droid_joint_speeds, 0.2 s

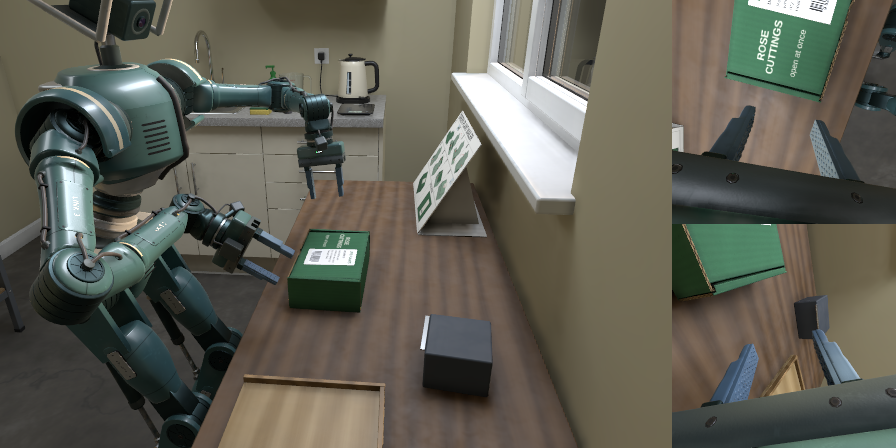R joints 45 56 -86 143 -12 -87 -1, 400 -181 142, 87 -2 -50, 50 -1 87, 59. L joints 80 45 -81 111 80 -84 -26, 449 144 172, 13 -13 -98, -99 1 -13, 60. Torso joints 420. Base. Camera 619 -1022 618, -12 90 -41, 99 12 -2

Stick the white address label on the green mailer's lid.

done
